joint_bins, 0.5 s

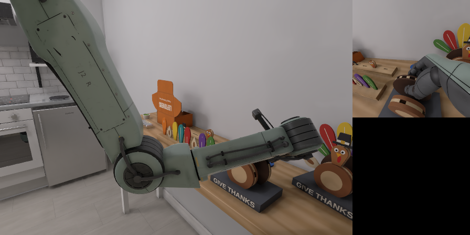R joints 45 16 89 51 -87 -12, 581 -207 117, 15 66 -73, 98 -22 0, 15, tips 19 38 149, 31 72 150, 8 72 150, -14 52 67. Torso joints 733. Base. Camera -39 -408 429, 71 64 -28, 67 -74 0

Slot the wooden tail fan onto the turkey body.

128 128 128 128 128 128 60 128 124 128 128 133 128 128 134 128 128 125 135 128 128 128 128
